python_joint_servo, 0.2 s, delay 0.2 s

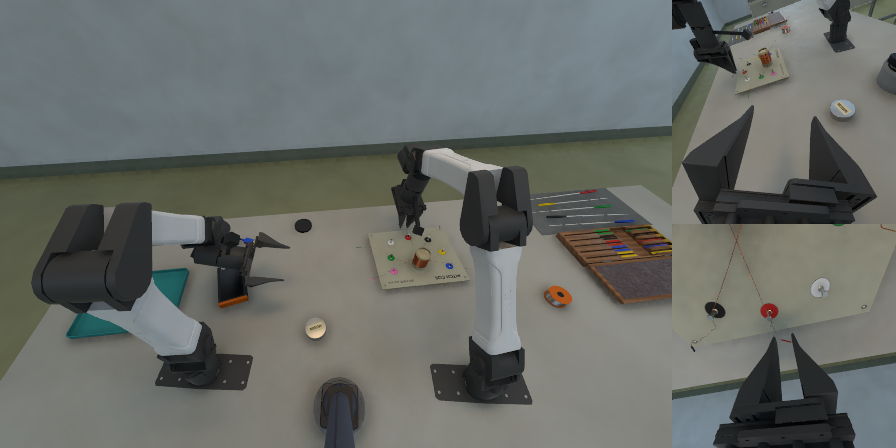R joints 14 37 72 58 89 5, 484 -189 41, 19 7 -98, -16 99 4, 20. L joints -6 -1 141 45 19 58, 265 146 129, 6 -94 -33, -90 9 -42, 75. Camera -81 3 645, 68 3 -73, 4 -100 0
right.servo_j([0.240, 0.650, 1.265, 1.020, 1.552, 0.083])
right.gripper.move(0.020)
left.servo_j([-0.098, -0.015, 2.452, 0.794, 0.336, 1.013])
left.gripper.move(0.075)

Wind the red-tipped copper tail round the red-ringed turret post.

right.servo_j([0.231, 0.605, 1.283, 1.018, 1.636, 0.261])
